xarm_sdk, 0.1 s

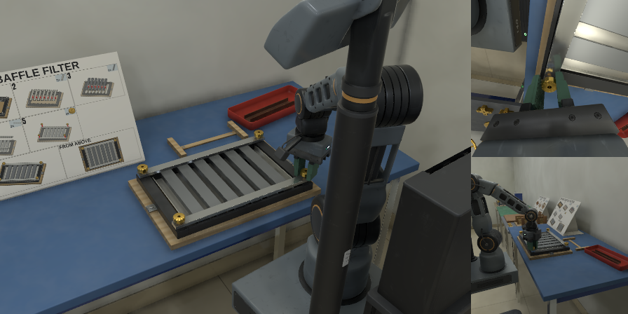R 275 -98 50, -1 1 -100, 95 32 0, 23. Base. Camera -436 638 766, 67 -49 -56, -59 -81 1
arm.set_servo_cartesian([275.1, -97.7, 49.8, -179.9, -0.6, 108.9])
arm.set_gripper_position(209)
base.move(0.0, 0.0, 0.0)

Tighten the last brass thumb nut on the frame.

arm.set_servo_cartesian([275.2, -97.4, 49.8, -179.7, -0.1, 81.4])
arm.set_gripper_position(1)
base.move(-0.2, 0.0, 0.0)
